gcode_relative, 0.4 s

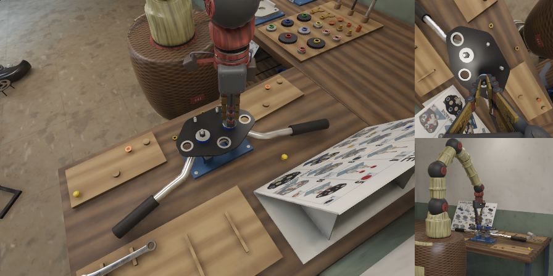R 493 -13 994, 0 0 -100, -89 46 0, 13. Camera 807 -197 1422, -54 20 -82, 43 90 -7

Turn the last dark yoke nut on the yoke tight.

G91 G1 X0.3 Y-0.6 Z-0.1 A-0.3 B0.1 C-46.1 S3.2
